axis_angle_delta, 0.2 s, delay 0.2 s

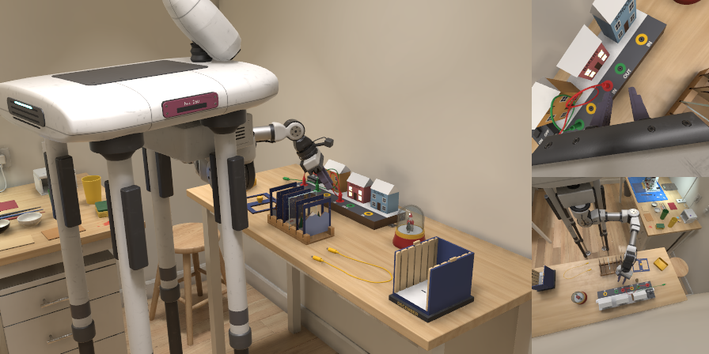R 738 106 109, 38 -35 -86, -77 -64 -8, 30. Base. Camera -664 -1158 787, 63 71 -33, 74 -67 -3

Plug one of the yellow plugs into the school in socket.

position: -3.6 -8.3 0.1; rotation: 0.84 0.38 -0.37 24.9
base: 0.0 0.0 0.0
